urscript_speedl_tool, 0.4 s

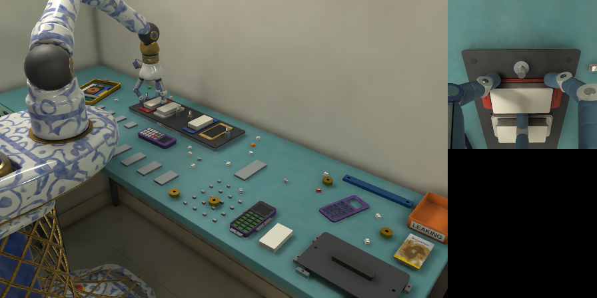R -249 677 1494, 1 100 0, 95 -1 32, 67, tips 0 -41 146, 36 20 147, -36 21 147. Base. Camera 1516, 1 51 86, 100 -2 0

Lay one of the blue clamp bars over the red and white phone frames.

speedl(in_tool([-0.001, -0.025, -0.104, 0.00, 0.00, -0.07]), a=5)
rq_move(165)
set_thumb([0.000, 0.016, -0.002])
set_index([-0.023, -0.011, -0.005])
set_middle([0.021, -0.012, -0.005])
set_base([0.000, 0.000, 0.000])
